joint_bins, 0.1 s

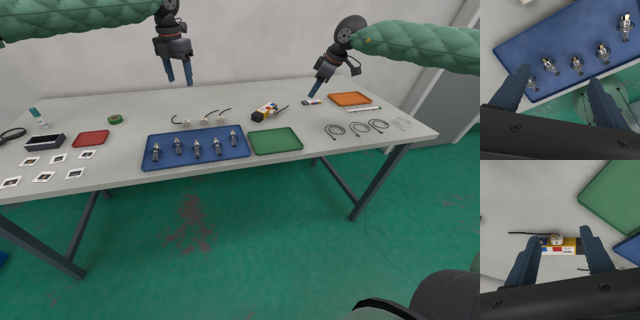R joints 119 71 -114 103 -82 72 -16, 782 -492 187, 29 14 -95, -71 70 -11, 47. L joints 109 23 -97 86 106 -89 19, 840 -8 256, 3 -3 -100, -68 -73 0, 68. Torso joints 536. Camera 143 -26 502, 71 -19 -67, -26 -97 0

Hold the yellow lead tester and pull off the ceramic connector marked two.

128 126 124 125 130 119 165 108 125 123 129 126 125 133 122 158 127
